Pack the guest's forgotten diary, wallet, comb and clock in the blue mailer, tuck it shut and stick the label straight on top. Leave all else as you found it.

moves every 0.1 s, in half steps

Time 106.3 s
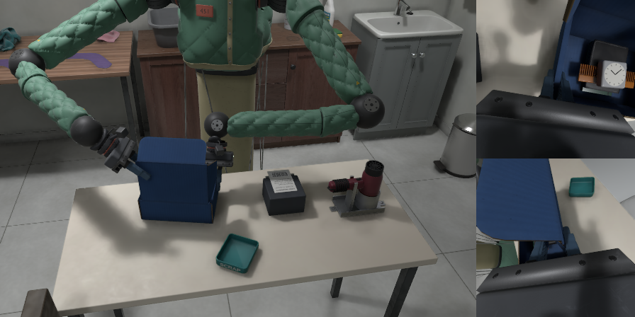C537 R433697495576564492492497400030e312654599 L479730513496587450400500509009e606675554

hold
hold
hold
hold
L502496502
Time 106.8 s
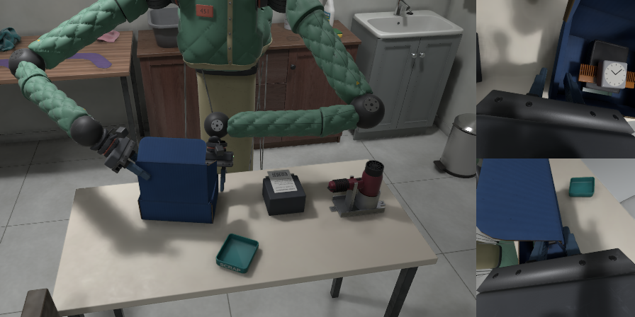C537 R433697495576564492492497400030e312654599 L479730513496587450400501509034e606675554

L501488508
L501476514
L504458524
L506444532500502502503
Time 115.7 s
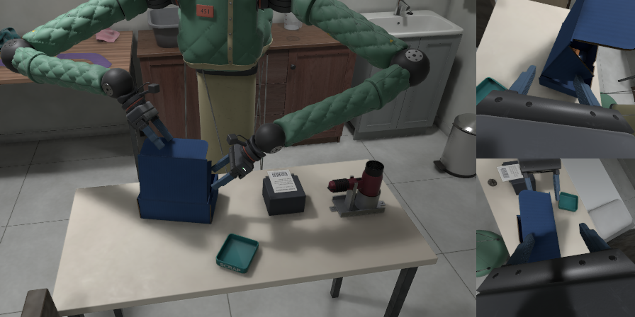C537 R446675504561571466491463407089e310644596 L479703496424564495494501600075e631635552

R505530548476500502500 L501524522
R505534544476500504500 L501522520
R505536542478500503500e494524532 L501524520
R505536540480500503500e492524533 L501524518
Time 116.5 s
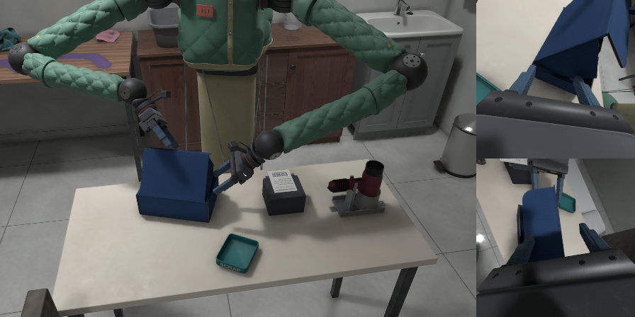C537 R447690519559560446491438422089e306654612 L479713502424564495494501600075e632639554

R501518514494500502500 L500512506
R500510506496500502500 L500506504
R500504502
R500500502498500500500
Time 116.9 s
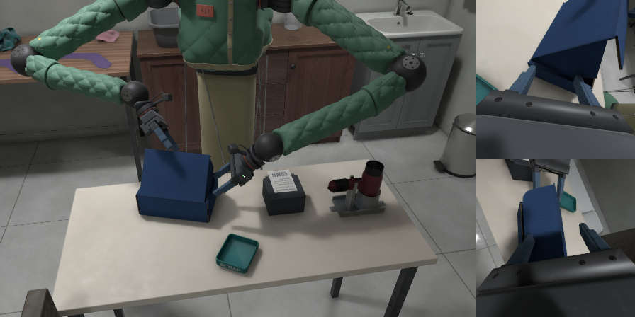C537 R447693521559559444492436424089e306656614 L479716503424564495494501600075e631641554

hold
hold
L508492501500500500504
L516488495500502500510
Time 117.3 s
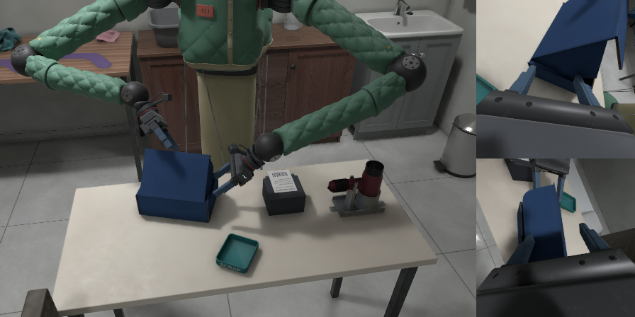C537 R447693521559558444492435424089e306657615 L480715503424564495494501600076e632640554

L515486479500508500500
L503488460500516500508e475510482
L488488437502524500500
L473490422502530500506
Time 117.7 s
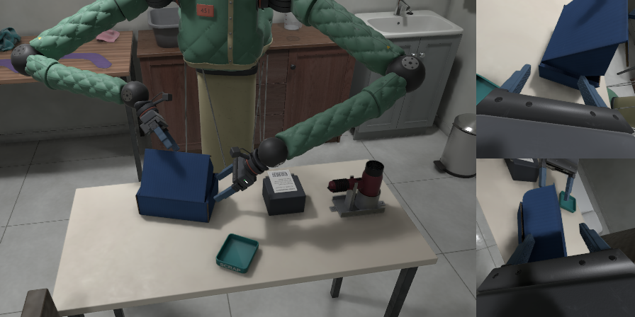C537 R447693521559559444492435424089e306656615 L481713495424564503505500600093e629641552

L464492412500534500500
L458494415500534500500
L447506431500528500500
L428516446500524500500
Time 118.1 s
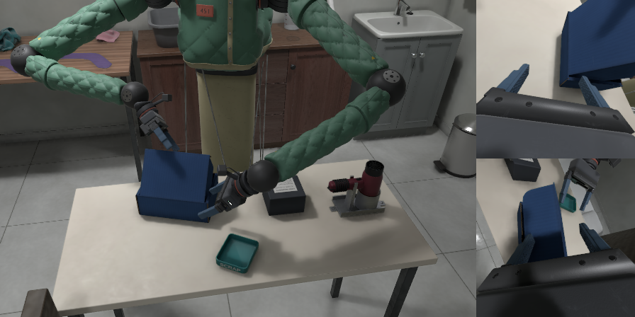C537 R447693521559559444492436424089e306656615 L472713477426564522528499596099e610648541

L416530471
L411536490498504500500e399528460
L416540501
L424534507498500500500
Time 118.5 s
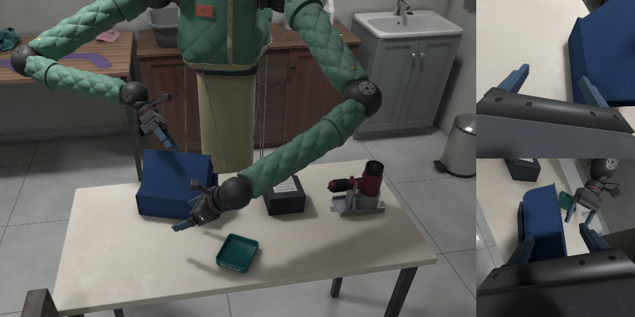C537 R447693521559558444492436424089e306656615 L454720473428564526534499594099e592653533

L441530512
L457522515
L467518516
R502498502500500500494 L469516520
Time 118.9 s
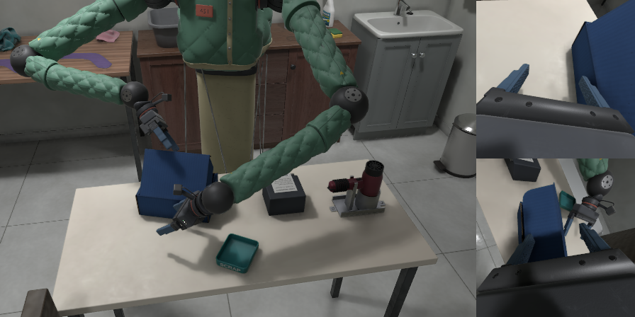C537 R447693521559558444492436424089e306657615 L443726476428564526534500594099e583657532

R502502502500502500500 L477514518
R502504502502504500487 L483510515
R502508504504508502500 L493504510
R500512504504510502493
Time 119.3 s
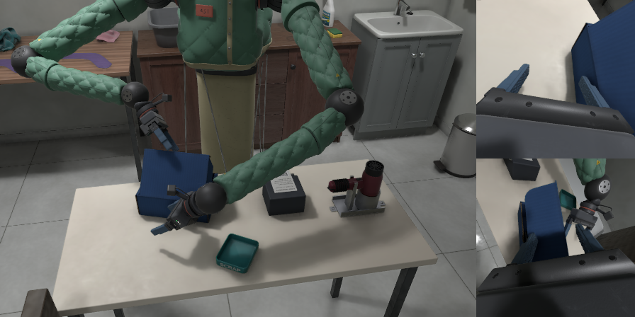C537 R447694521557560444490437423076e307658615 L439729478428564526534500594098e581659532

R502514504504508500500
R502516504504504500494
R502514504504502500500
R502516504
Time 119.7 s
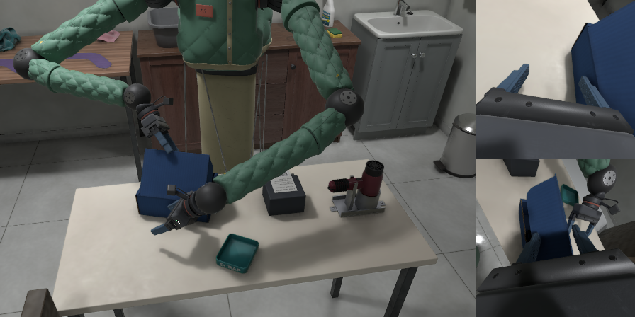C537 R447697522555561444487440421063e308660616 L439729478428564526534500594098e581659532

R504516504502500500500
R504514506502500500500
R504508504
hold
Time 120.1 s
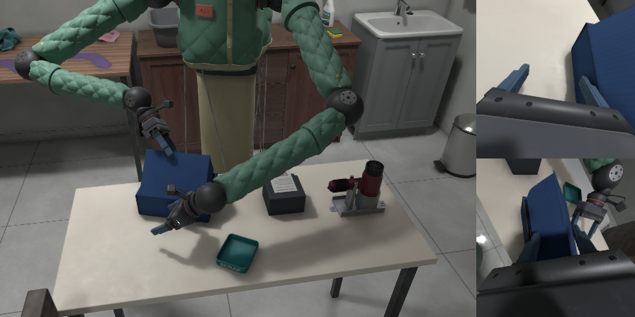C537 R447700523555562444486441420063e308661616 L439729478428564526534499594098e581659532

hold
R502498500500500500494
hold
hold
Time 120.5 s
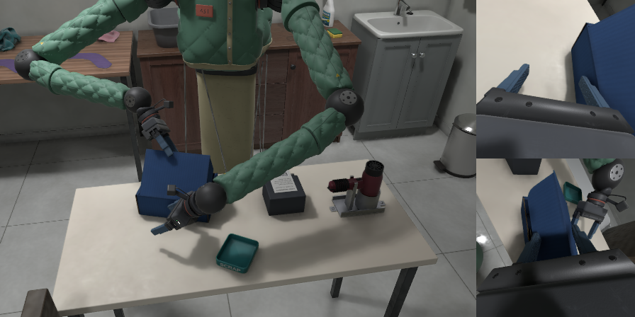C537 R447700522556562445486441420057e308661616 L439729478428564526534499594098e581659532

hold
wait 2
R502506502496500500500
R502512502
R502518502494500502500
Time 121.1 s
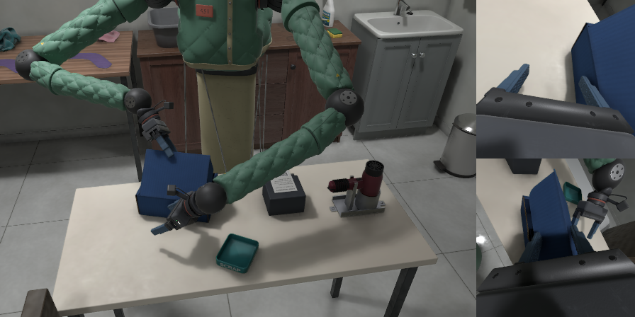C537 R447701523556561444486440421057e308662617 L439729478428564526534499594098e581659532

R500518500494500502500
R500520502492500503500
R502520504492500503500e506512502
R502522506
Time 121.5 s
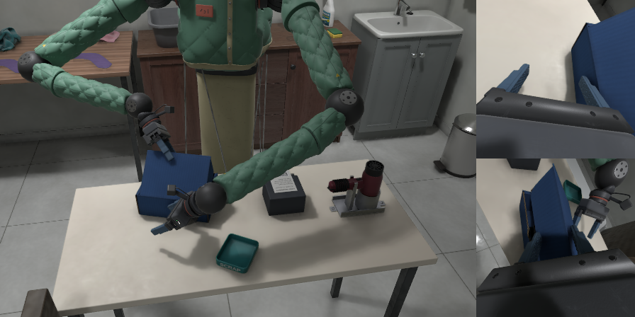C537 R447706523555559441487437424057e308664619 L439729478428564526534499594098e581659532

R502522504496502500500
R500524504
R500524506
R500524504
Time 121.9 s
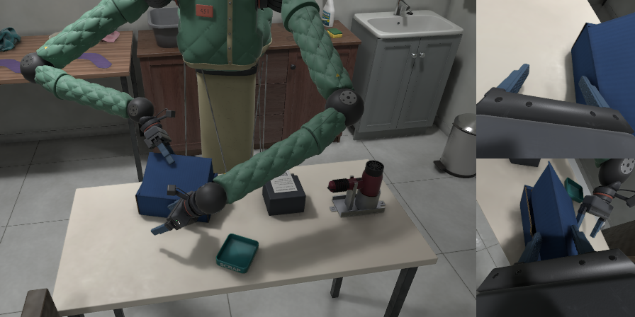C537 R447710524555558440486435425057e309667622 L439729478428564526534499594098e581659532

R500522504
L500498502500500500503
hold
R502500500
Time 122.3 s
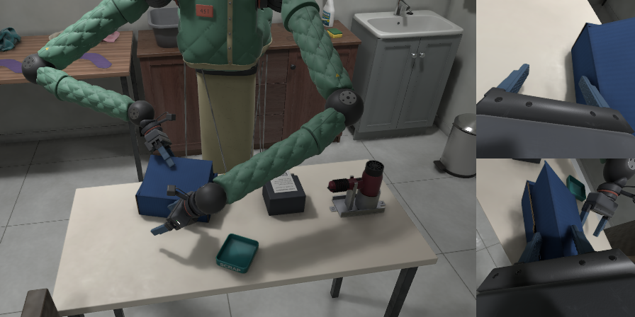C537 R447713524555558440486435425057e310668623 L439729478428564526534499594098e581659532

hold
hold
hold
R502498502504500500500
R502498502506500500500
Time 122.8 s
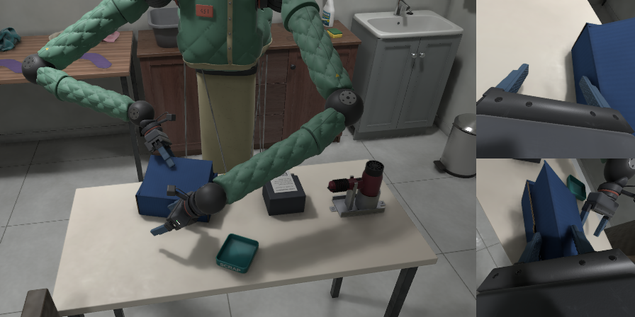C537 R446713524555559440486436424058e310668622 L439729478428564526534499594101e581659532

R502500506512500499500
R503502510518500497505 L502496504
R505502514524500496500 L508490499
R505502516530500496500 L516478497
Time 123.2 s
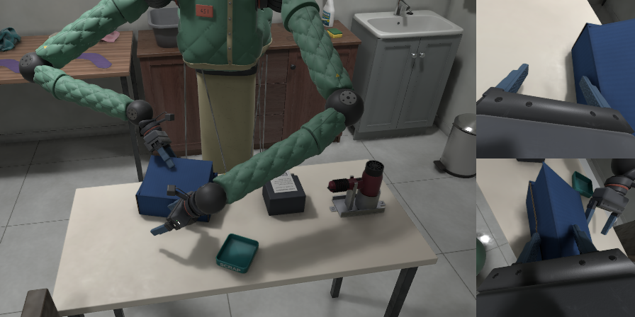C537 R447714526556564448485445418063e309665620 L440729478428564527534499594101e581659532

R505508518530498496500e500472464 L530460492500498502500
R505514516528498496500e500478468 L544448491502494504495
R505524514522500497500e505492478 L554442501507486512500
R505532512516500497500 L555442515511478517493
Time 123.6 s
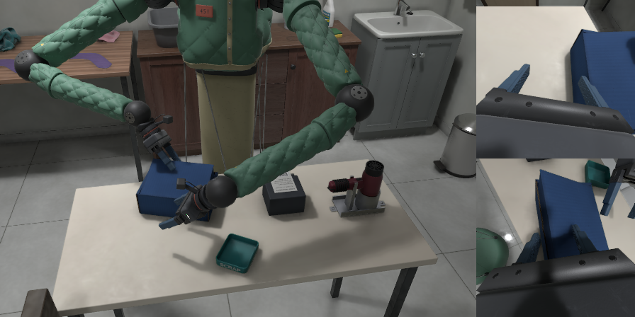C537 R447717528558571461484462409063e308661615 L447720477425561524529498596096e591655534

R505530508 L550456525513472521500
R502524506 L542468529514472523495
R500516504 L534480534516472523500
R500512502 L530482532516472523496
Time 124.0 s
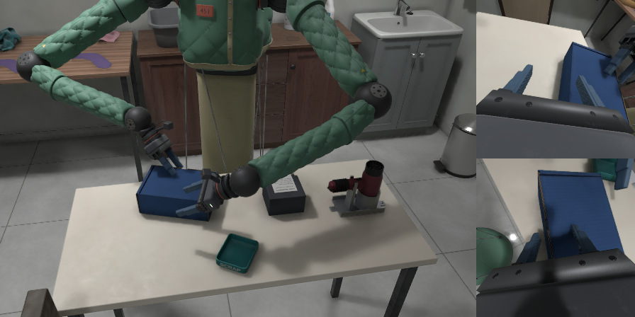C537 R447722530559572463484465408063e309663616 L456713482413547513511492599086e607660544

L530484532516472523500
L532486532514472523496
R502496500504500502500 L532486532514472523500
R502484500506500502500 L532484532516472523495
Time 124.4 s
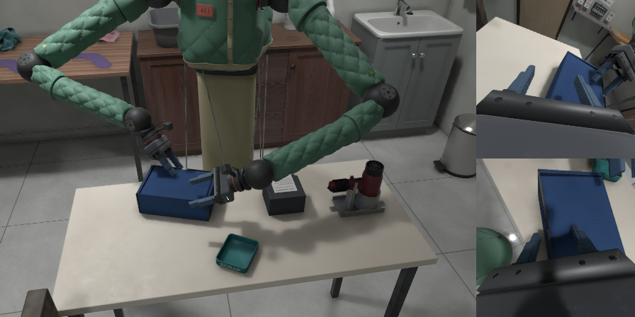C537 R447723529559572463484465407063e309663615 L462710489405531498492482598078e619667558

R500462500510500499500 L530484532516472523500
R494444496512500495489 L532484534514470523496
R479440485517500489500 L534482534514470523500
R460448471523498482478 L534482534514472523496
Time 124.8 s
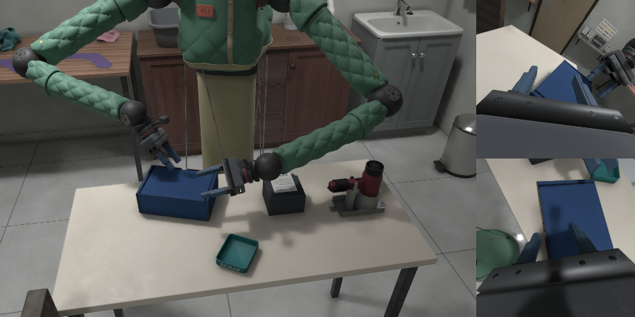C537 R445714528562573470483474405063e307657613 L469707495403517481476469592069e627675573

R447462457525496478500 L534484532513472521500
R441474452523498477470 L534486532515472521495
R447482457521498477500 L534486532516472523500
R456486467515498481491 L536486534514472523496
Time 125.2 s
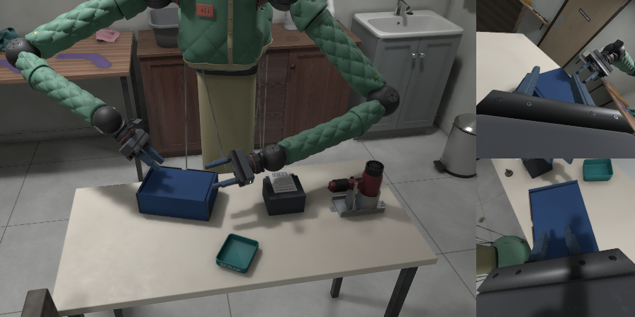C537 R434708519573566482483493402033e304650614 L476704501407506463465455582060e632686591

R471488478511498487500 L536486536514470523500
R485490489507500492500 L536484534514470523496
R496496496 L538486532514470523500
L540486531514472523495
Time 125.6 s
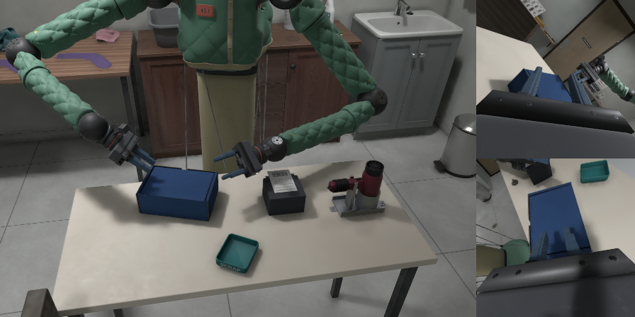C537 R429706515578562487483500401030e303650615 L484702508417497445457441568052e630700615

L538486532514472523500
L538488532514470523496
L538490532514470523500
L538492532514470523496
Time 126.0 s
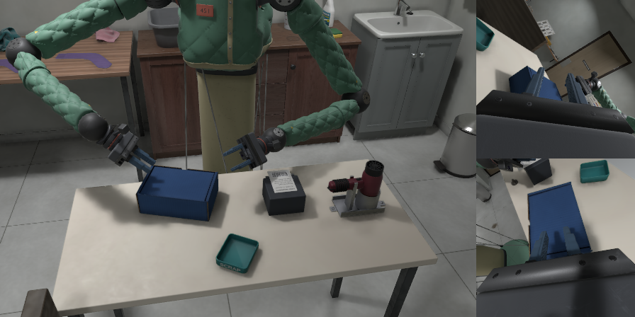C537 R429707515578562486483500401030e304650615 L492699514431491429455427552043e622712640

L538496530514470523500
L540498529514470523496
L540502529516470523500
L540504529514472523497e395536615
